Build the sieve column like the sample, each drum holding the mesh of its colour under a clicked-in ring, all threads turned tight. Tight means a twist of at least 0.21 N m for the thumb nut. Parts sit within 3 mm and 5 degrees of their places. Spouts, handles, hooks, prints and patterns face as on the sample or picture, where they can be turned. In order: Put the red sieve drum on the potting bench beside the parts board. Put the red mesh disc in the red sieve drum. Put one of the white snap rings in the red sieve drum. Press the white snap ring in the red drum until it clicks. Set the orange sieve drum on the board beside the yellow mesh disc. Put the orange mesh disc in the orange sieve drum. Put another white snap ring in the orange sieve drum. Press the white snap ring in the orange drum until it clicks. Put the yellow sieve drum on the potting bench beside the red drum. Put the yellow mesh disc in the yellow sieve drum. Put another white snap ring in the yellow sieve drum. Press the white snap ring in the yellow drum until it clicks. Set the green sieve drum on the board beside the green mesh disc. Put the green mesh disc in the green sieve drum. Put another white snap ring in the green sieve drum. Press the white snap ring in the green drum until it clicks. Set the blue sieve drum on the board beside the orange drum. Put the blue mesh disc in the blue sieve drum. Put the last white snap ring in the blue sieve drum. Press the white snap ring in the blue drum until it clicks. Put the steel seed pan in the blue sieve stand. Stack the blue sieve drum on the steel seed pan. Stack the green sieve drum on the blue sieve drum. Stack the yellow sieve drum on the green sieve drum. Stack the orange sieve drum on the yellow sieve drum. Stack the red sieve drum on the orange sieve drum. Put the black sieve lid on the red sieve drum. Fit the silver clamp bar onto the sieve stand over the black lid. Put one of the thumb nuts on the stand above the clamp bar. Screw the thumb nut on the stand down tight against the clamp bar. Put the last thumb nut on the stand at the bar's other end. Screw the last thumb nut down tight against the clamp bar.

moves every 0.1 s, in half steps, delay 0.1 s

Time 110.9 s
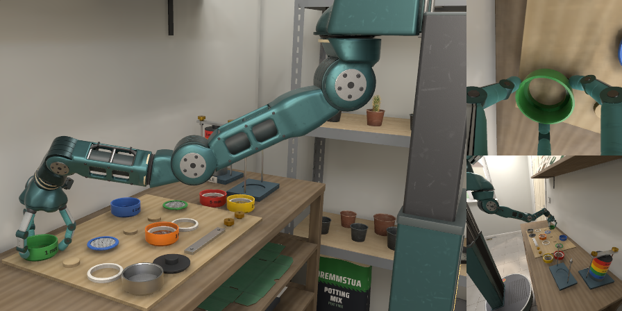C514 R392621509482598501570513430078t500454653i542524653m458524653e480568498

Rt500514497i482490496m518490496
hold
R506490506
R513480515
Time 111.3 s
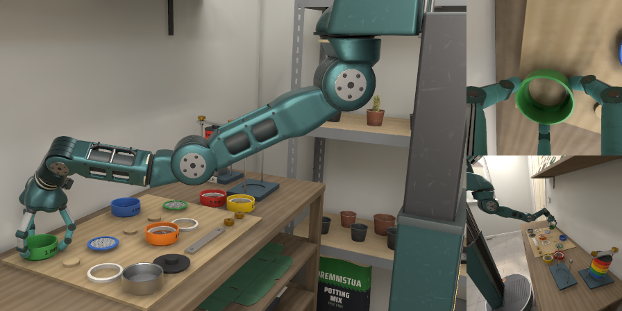C514 R392621509482598501570513430076t500455652i541523652m459524652e480568498

R529478535499502498500
R546482555499504498500
R559488570500508500500
R567488578500508500500
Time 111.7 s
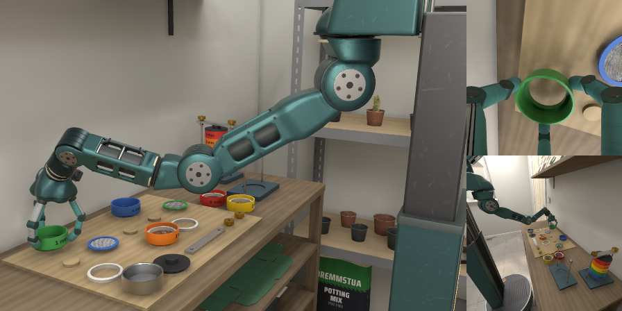C514 R397617516483599501569513429076t500455652i541523652m459524652e484575502

R573488576500510500500
R577488575500510500500
R582492571499512498500
R584494569499512498500
